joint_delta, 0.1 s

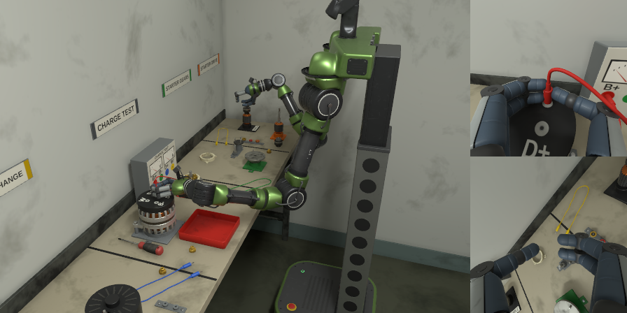R joints 25 9 133 49 -78 117, 580 -330 259, 72 -7 -70, -52 -72 -46, 25, tips 0 -22 130, 12 21 131, -12 21 131. L joints 39 9 99 74 -74 23, 649 460 173, 98 17 -13, 16 -98 -10, 5, tips 0 12 127, 12 -10 129, -12 -12 131. Torso joints 619. Base. Camera -121 1607 964, 32 -84 -44, -94 -35 -2

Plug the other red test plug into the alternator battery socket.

R497502499497500502501t500500500i500500500m500500500 L499499486495499501495t500490494i500509496m500510494 B500500500
